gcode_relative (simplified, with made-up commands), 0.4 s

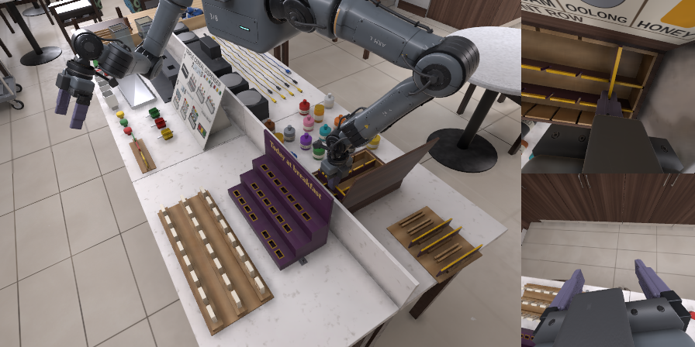R 571 -180 406, 65 0 -76, 0 -100 0, 94. L 34 380 69, 0 0 -100, 96 -29 0, 3. Base. Camera 690 740 922, -45 -51 -73, -69 72 -6

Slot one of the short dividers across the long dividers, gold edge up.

T2 G91 G1 X0.3 Y-0.3 Z-21.8 A0.0 B0.0 C0.0 S0.2
